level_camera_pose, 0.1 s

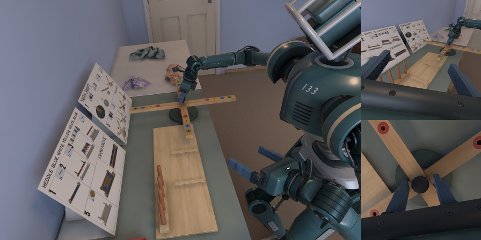R -46 684 1186, -34 93 11, 30 0 96, 46. L 138 477 502, -61 7 79, 78 25 58, 110. Base. Camera 786, -5 57 82, 100 8 0
R489671547466593511530500596046 L534619376439507579578525558110 B500500500

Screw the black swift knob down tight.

R488671547481598506530500596046
